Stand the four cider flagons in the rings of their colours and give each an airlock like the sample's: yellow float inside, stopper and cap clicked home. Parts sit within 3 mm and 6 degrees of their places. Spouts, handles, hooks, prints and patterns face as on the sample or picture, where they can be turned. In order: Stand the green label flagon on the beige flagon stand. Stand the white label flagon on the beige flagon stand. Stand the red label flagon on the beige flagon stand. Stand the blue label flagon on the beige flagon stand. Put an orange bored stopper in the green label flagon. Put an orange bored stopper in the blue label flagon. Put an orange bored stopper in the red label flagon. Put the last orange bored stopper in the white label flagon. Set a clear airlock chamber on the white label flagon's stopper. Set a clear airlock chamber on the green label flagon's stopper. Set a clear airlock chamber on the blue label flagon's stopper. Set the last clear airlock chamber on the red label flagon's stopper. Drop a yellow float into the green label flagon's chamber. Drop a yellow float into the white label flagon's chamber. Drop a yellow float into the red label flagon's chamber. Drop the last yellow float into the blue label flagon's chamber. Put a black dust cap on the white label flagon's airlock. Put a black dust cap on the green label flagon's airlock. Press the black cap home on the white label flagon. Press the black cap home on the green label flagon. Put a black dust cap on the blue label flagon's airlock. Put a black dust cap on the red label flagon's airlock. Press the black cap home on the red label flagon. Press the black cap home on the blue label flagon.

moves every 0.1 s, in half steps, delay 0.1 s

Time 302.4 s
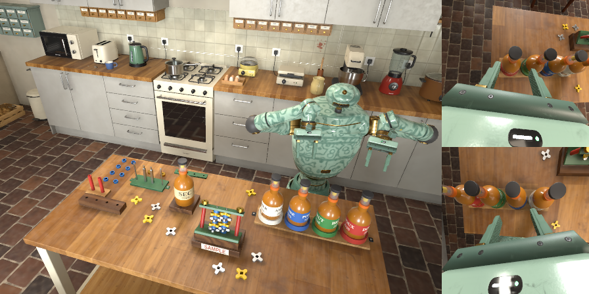C534 R598693521499592461400500502060e544680574 L667691502471576442411500545060e747678554

hold
hold
hold
hold
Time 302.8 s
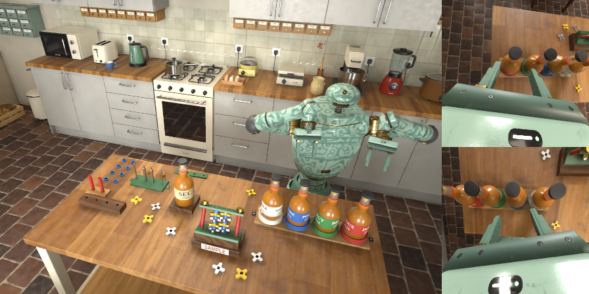C534 R598694521499592461400500502060e544680574 L668691502471576442411500545060e747678554

done
